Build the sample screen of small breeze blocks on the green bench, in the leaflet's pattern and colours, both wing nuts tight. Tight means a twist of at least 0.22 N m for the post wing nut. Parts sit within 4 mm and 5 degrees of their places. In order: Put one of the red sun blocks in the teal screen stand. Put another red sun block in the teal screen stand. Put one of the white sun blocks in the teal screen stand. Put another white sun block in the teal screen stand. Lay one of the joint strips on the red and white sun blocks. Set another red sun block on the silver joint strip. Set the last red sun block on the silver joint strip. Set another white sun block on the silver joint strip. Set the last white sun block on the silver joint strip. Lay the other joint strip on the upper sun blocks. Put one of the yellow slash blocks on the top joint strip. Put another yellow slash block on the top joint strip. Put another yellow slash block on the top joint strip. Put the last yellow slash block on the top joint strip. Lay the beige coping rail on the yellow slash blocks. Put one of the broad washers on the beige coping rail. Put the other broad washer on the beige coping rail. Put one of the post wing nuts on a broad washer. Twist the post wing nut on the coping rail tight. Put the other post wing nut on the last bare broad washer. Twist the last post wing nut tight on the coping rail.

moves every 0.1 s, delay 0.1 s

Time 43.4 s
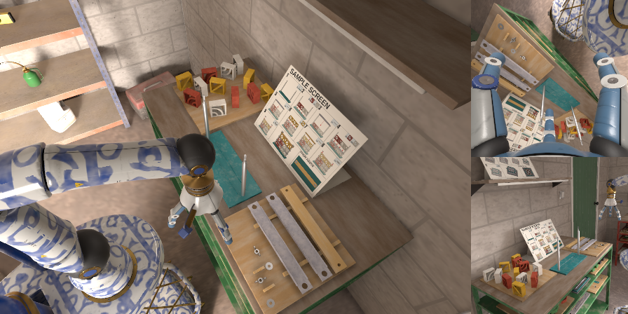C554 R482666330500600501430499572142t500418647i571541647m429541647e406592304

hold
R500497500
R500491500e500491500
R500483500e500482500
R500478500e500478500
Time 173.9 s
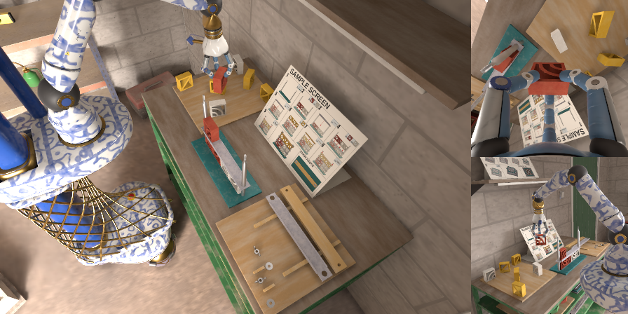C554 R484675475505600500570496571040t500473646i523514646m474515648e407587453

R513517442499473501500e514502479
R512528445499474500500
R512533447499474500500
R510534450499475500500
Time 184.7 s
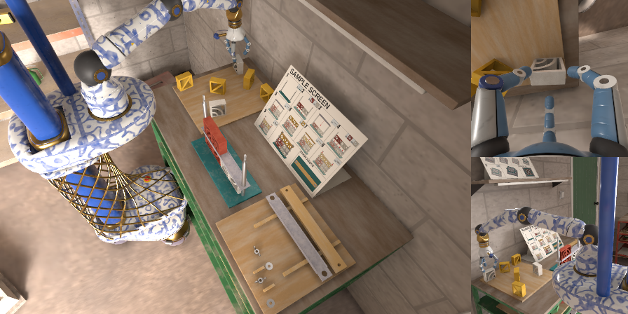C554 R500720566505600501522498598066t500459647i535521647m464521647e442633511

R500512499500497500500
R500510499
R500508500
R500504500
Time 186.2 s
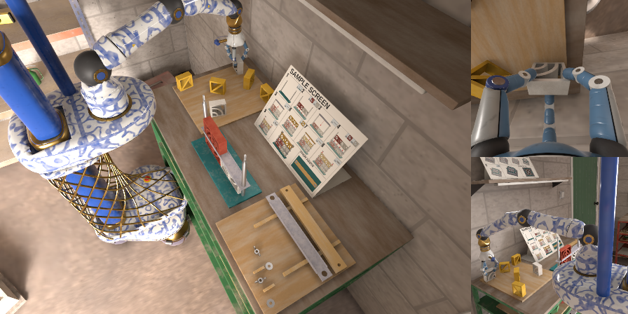C554 R500725565505600502518497598047t500467647i529516647m475514648e442636511

Ri497500500m512493496
Rt500502499i495501499m515491494
Rt500503498i494501499m516491493
Rt500504498i492502499m516491493
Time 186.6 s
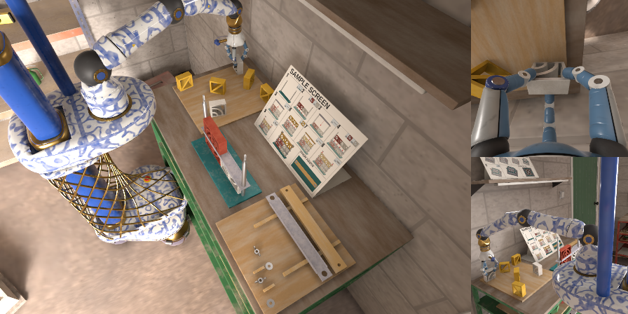C554 R500725566505600502518497598046t500467647i529515647m477513648e442636511

Rt500505498i491503498
hold
R500497500
R500488500
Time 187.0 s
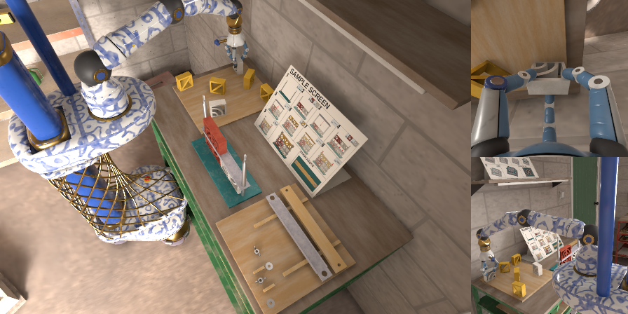C554 R500726565505600502518497598045t500468646i529516647m477513648e443636511

R500475500
R500459500
R500448496
R500452481
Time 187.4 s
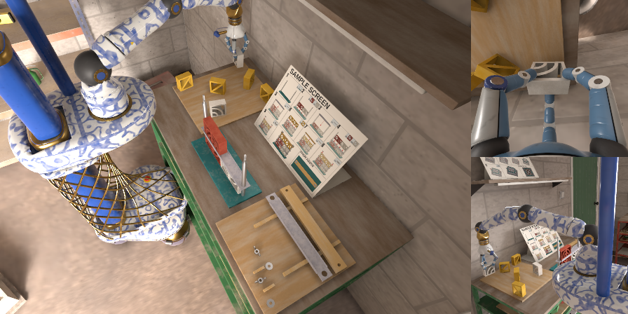C554 R500712565505600502518497598045t500468646i529516647m477513648e441630510

R500462464500499500500
R501478448500498501500
R501491437500498501500
R501497433499498501500
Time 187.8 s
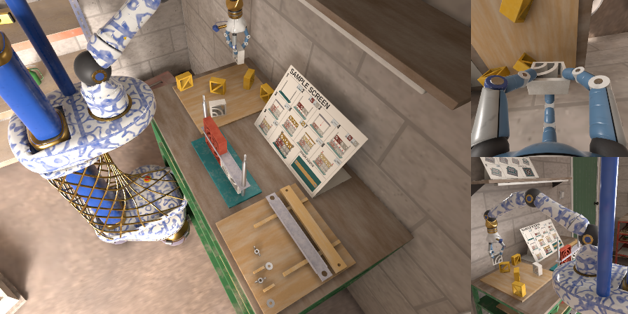C554 R501699548505600503516496599045t500468646i529516647m477513648e439611499

R500497433499498501500
R501498433499498500500
R501498433499498500500
R500498433499498501500
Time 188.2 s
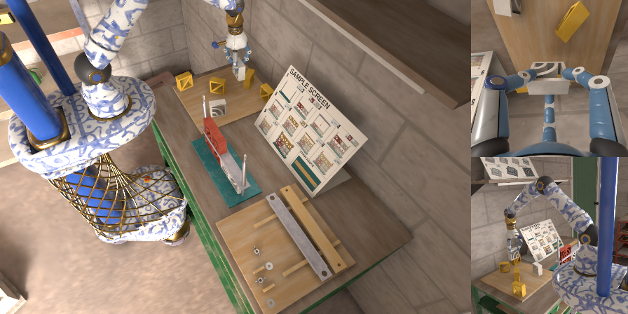C554 R502698518506600503513497599045t500468646i529516647m477513648e437597483

R500498433499498501500
R501498434499498501500
R501498434500498501500e496491474
R500497434e496492474
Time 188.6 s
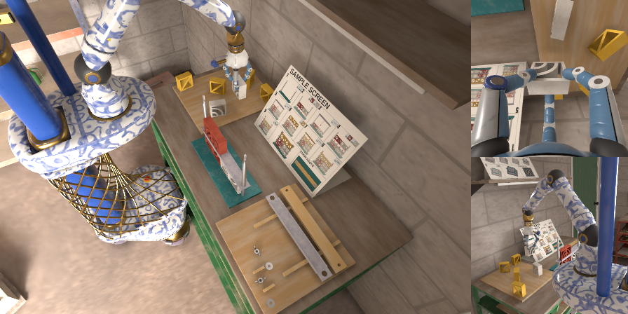C554 R502698488505600503510497599045t500468646i529516647m477513648e435590468

R501497434499498500500
R501498434499498500500
R500499434499498501500
R500498434
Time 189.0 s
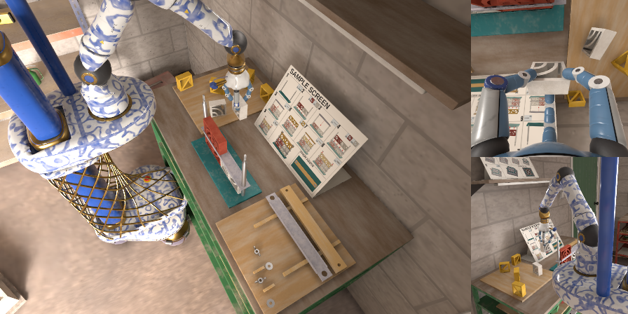C554 R503697459505600503507497600045t500468646i529516647m477513648e434587456

R501498434500498500500
R501498434500498500500
R500499437499498500500
R497501446
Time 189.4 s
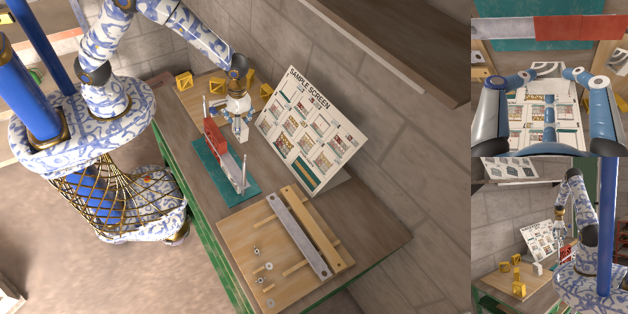C554 R503697430504600503504497600045t500468646i529516647m477513648e434589443

R492503456500499500500
R485508469
R479512481
R480511489
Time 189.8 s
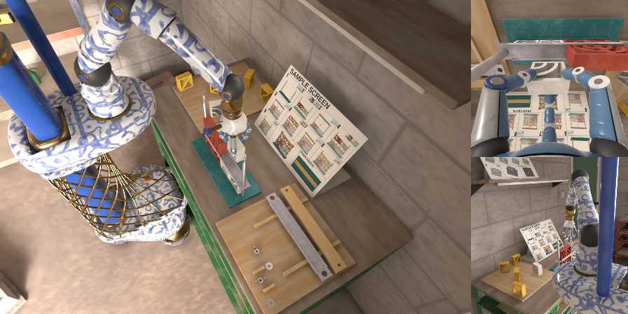C554 R499700412504600504502496600045t500468646i529516647m477513648e434591434

R485508494
R492504497
hold
hold
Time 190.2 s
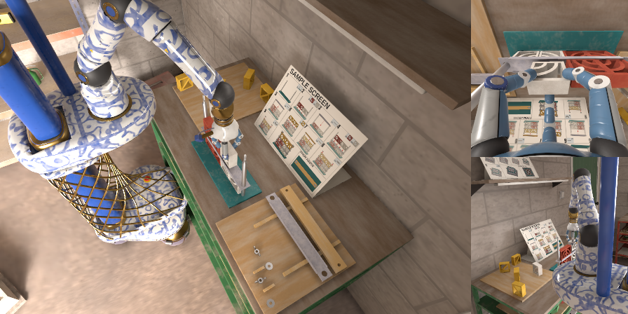C554 R493703410505600503502497600045t500468646i529516647m477513648e432590432

hold
hold
R498504503501500499500
R496508506
R497508505501501499500
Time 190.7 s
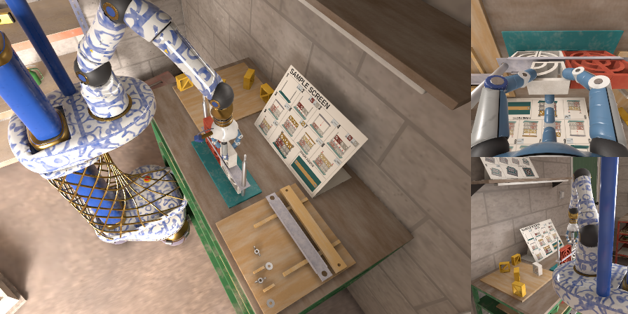C554 R493704411505600504502496600045t500468646i529516647m477513648e432590432

R499506503
R499506501501500500500
R499505500
hold
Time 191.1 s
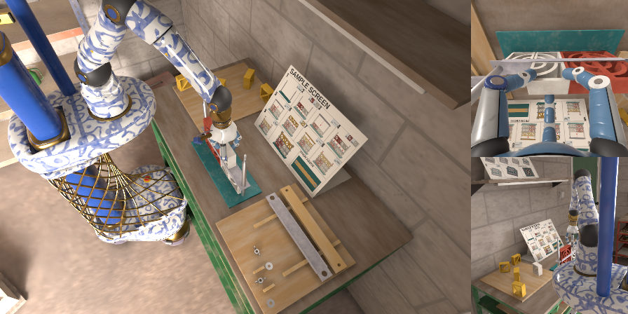C554 R492708411506600505503495600045t500468646i529516647m477513648e433590431

hold
R500501501
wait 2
R500501500t500500501i499500500m503499499
Ri499500500m501500500
Rt500499500i500501500m501500500
Rt500499499i501501500m500500499
R500500500t500498499i502502500m499500499
Rt500497500i503502500m498501500
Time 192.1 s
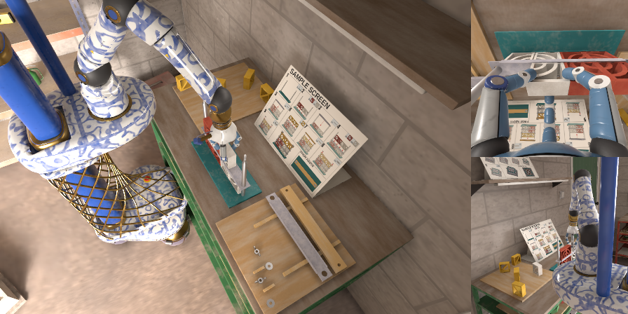C554 R492708412506600505503495600047t500467646i529515646m475514648e433591431

Rt500493501i505504500m494503500
Rt500490501i507505500m489507499
Rt500493500i504503500
Rt500498500m494504499
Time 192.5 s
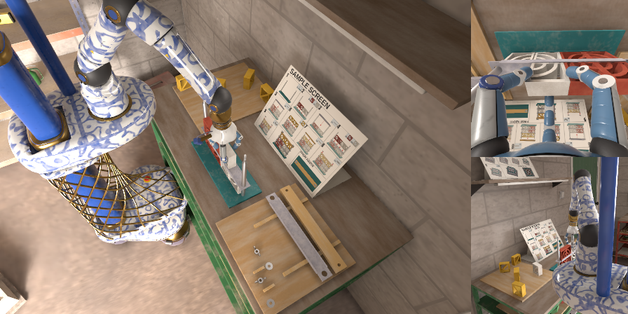C554 R492708412506600505503495600063t500459646i535520646m468518647e433591431

R500498500t500501500
R500489500
R500479501500499500500
R499470506499495500500
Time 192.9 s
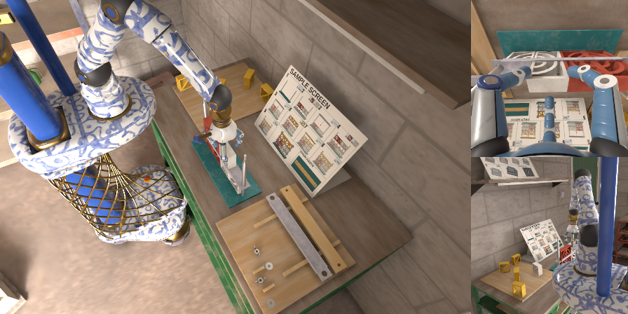C554 R492705412506600505502495600067t500459646i536520646m464521647e432590431

R499462511499491500500
R498453517499486500500
R497448522499483499500
R495451533499480499500
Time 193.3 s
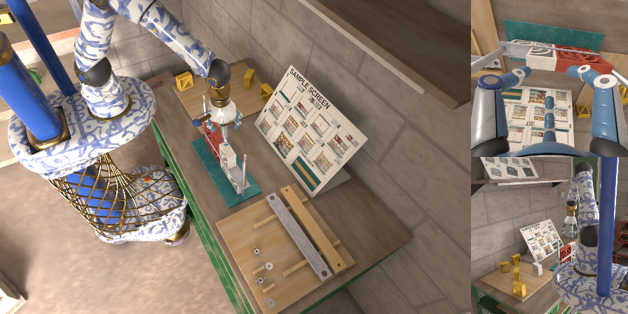C554 R491686418506600504486497599067t500459646i536520646m464521647e423583436

R494459544499478500500
R493474554499477500500
R492489560500478500500
R492497563500480500500
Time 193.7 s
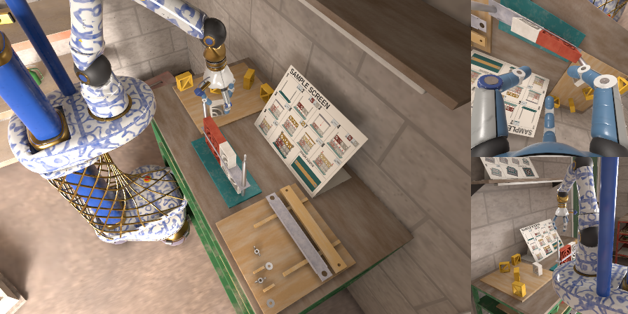C554 R488671438506600504454500589067t500459646i536520646m464521647e412576445

R492500563500481499500
R492503563500480499500
R492509562500479499500
R493524554500478499500
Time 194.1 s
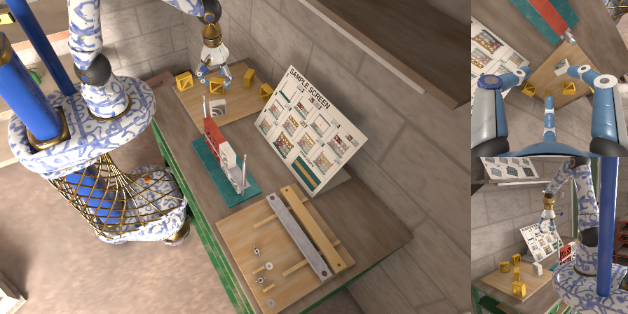C554 R484672466507600504429502571067t500459646i536520646m464521647e408574451

R494540544500477499500
R496552532500478499500
R497558522501480498500
R497557517501482498500
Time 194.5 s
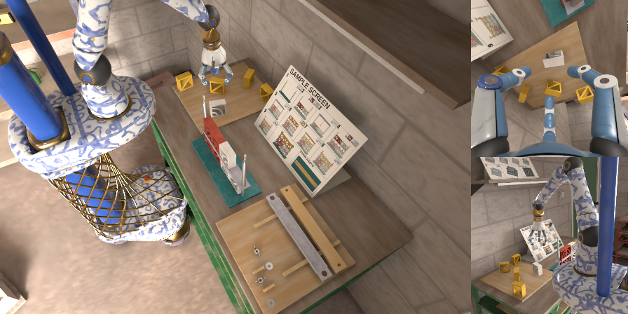C554 R482691484506600505410503544067t500459646i536520646m464521647e417578455

R497552514501484498500
R498544510501489498500
R499536504500494499500
R500526500
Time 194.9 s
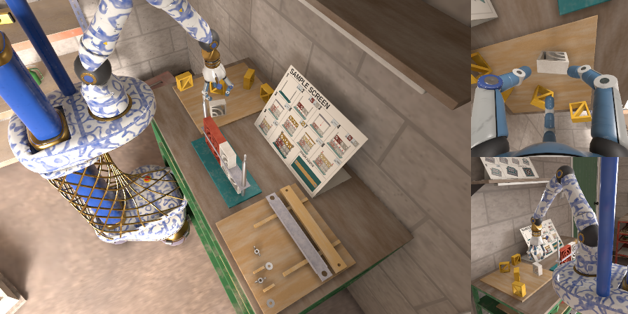C554 R481712489506600507403505524067t500459646i536520646m464521647e432586457

R500517500
R500509500
R500503499
hold
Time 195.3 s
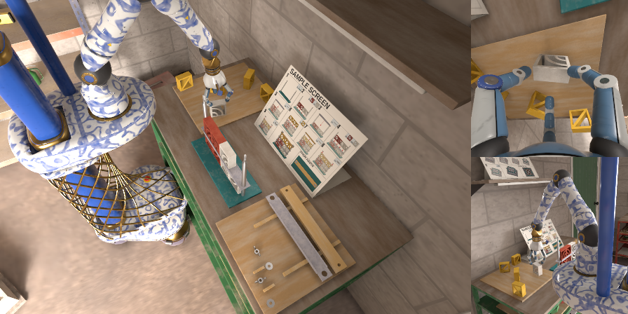C554 R481719489507600507403505523067t500459646i536520646m464521647e437590459

hold
hold
R499505496500502500500
R498510492500505500500
R498511493500504500500
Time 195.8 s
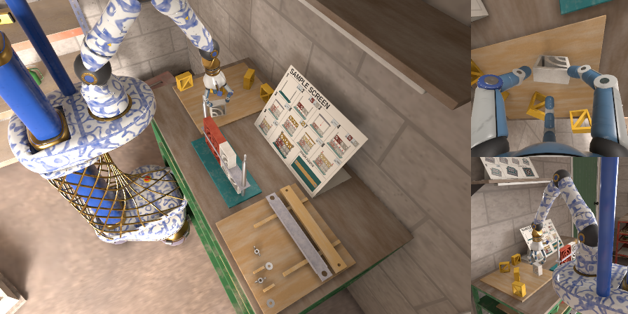C554 R481720488507599507403505525067t500459646i536520646m464521647e438591459

R499511497500502500500
R499510499
R500508500
hold
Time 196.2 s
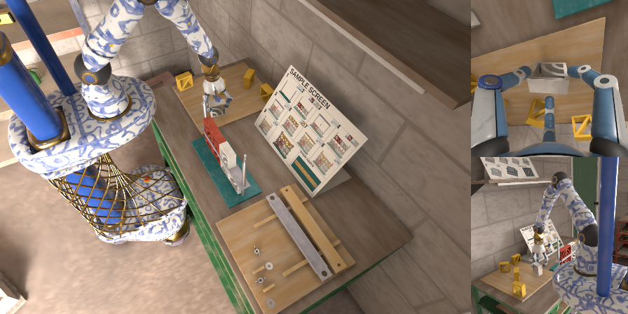C554 R480725487507600507404505529067t500459646i536520646m464521647e440593460

R500501500
hold
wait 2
Rt500509500i492496500m510494501
hold
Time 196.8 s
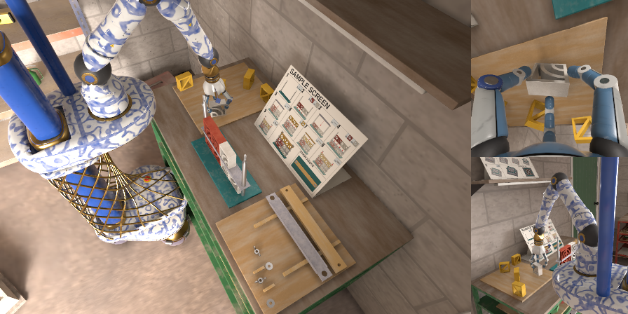C554 R480726487507600507404505529066t500459646i536520646m464521647e441594460

Rm510494500
Rm510494499
Rm508495499
Rt500501500m512493498
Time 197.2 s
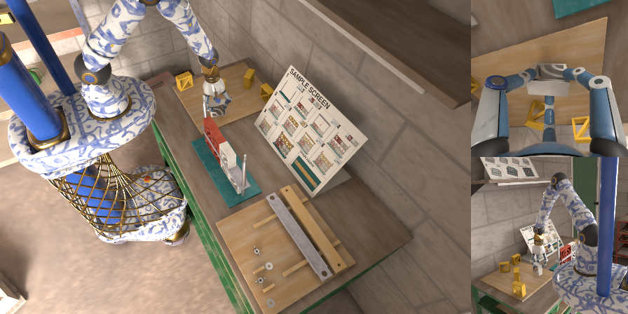C554 R480726487507600507404505529047t500467646i529516646m475514648e441594460

Ri498500500m512493497
Rt500503500i497500500m514492495
Rt500504500i495501500m515491493
Rt500505500i493502500m516491493
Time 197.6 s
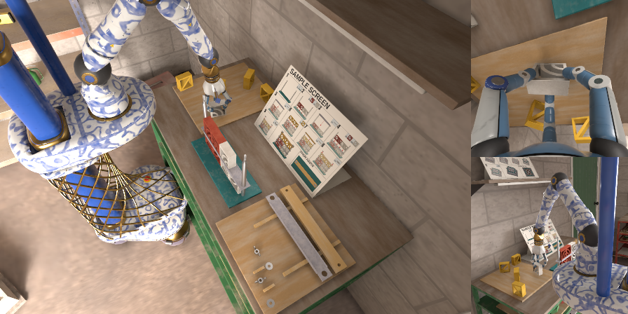C554 R480726487507600507404505529045t500467647i530515647m478513648e441594460

Rt500506499i491504499
Rt500507499i489505499m515490493
hold
Rt500499499i499499499m501499499
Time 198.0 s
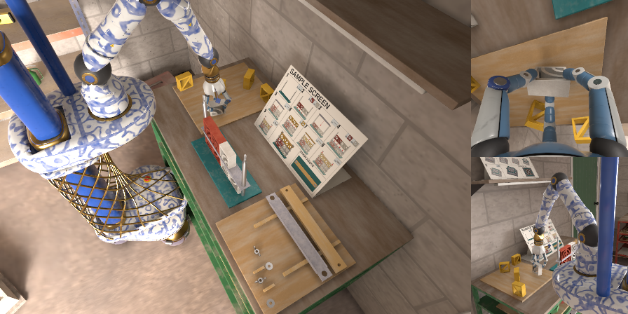C554 R480726487507600507404505529043t500469647i528517648m480512647e441594461

Ri500499499m501499499
Rt500500499i501500500m501500500
Rt500500501m501500500
Rt500499501i501502500m500501500
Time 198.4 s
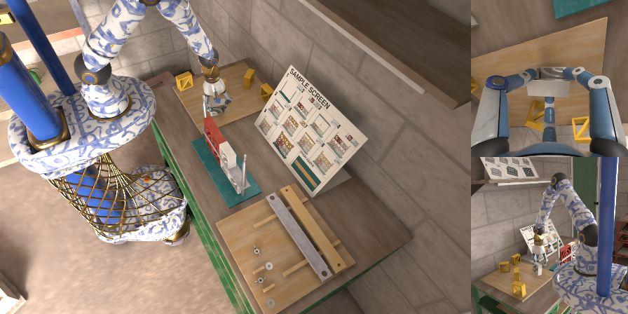C554 R480726487507600507404505529045t500468647i529516647m478513648e441594461

R500495500t500498500i502502500m499501499
R500488500t500497500i503502500m498501500
R500484500t500492500i507505500m490505499
R500485499t500490499i509506499m485508498
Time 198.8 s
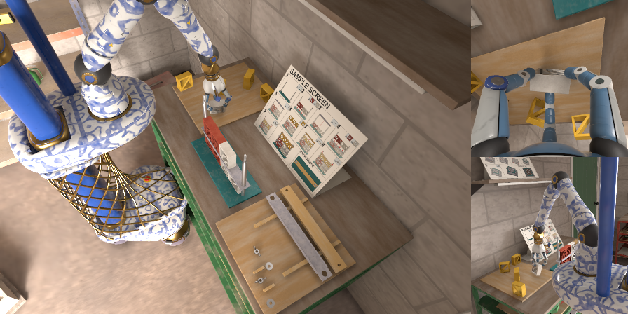C554 R480723487507599507404505529051t500465647i532518647m476515648e439592460

R500490500t500495499i505503499m489506499
Ri500500499
Ri498498500m499500500
hold
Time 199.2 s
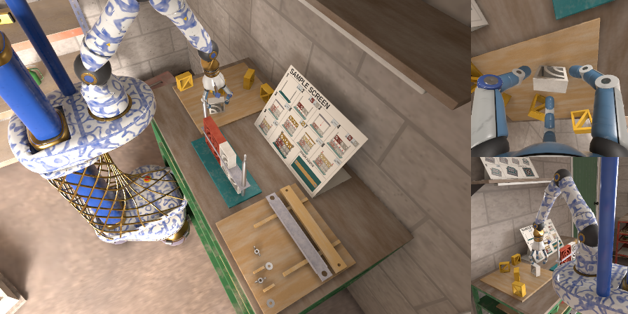C554 R480719487507599507404505529068t500458646i537522646m464521647e436590458

hold
Rm501500500
hold
R500494500
R500484500
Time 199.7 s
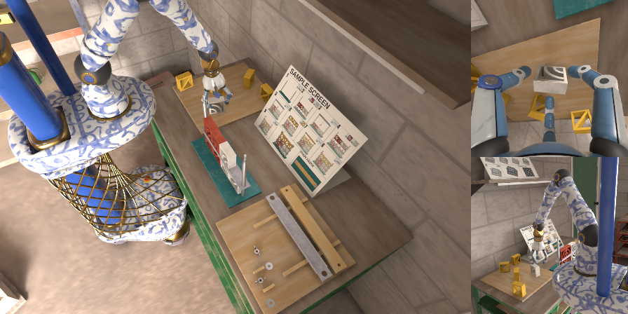C554 R480719487507600507404505529067t500458646i536521647m464521647e437590458

R499486500
R499498500
R500508500
R501512500
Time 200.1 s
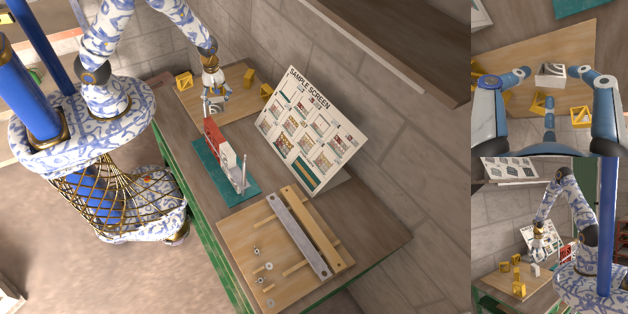C554 R480715487507599507404505529067t500458646i536521647m465521647e434588457

R500510501
R500505501
hold
hold
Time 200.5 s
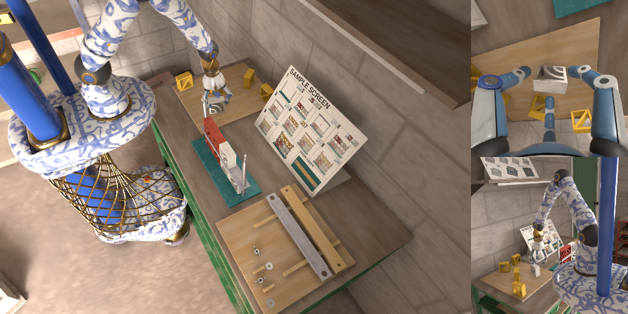C554 R480719487507600507404505529067t500458646i536521647m465521647e437590458

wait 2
R498500505500502500500
R496500511500504500500
R496499512500504500500
R497499509
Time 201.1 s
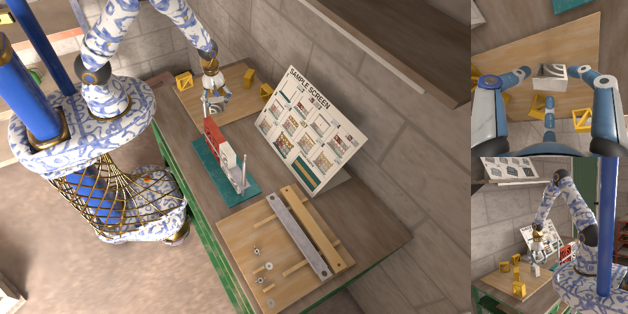C554 R479719489507600507405505531067t500458646i536521647m465521647e436590460

R499500504500501500500
R500500501
hold
hold
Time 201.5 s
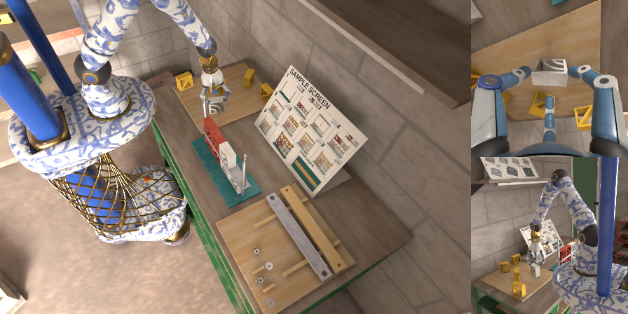C554 R479719492508600506406505534067t500458646i536521647m465521647e436590462

hold
R500508500
R499515501
R499516501
R499512500
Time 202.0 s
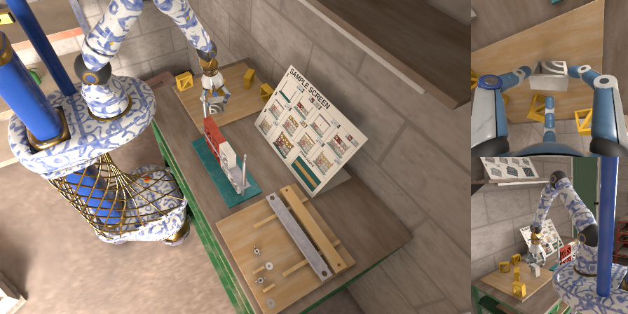C554 R478723492507600506406505534067t500458646i536521647m465521647e438591463

R500506499
R500502500
hold
hold
hold
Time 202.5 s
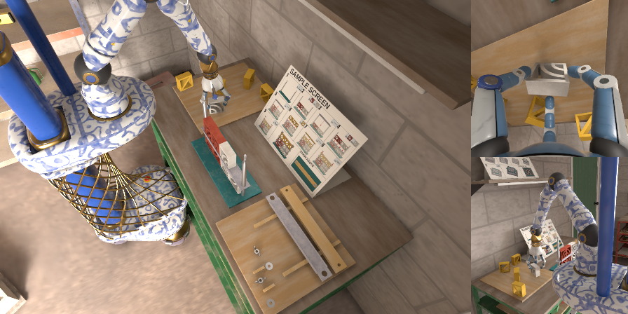C554 R478726492508600506406505534067t500458646i536521647m465521647e440593465

Rt500510500i492495500m510494501
hold
Ri493496500m510494500
Rt500502500m509494499
Rt500502500
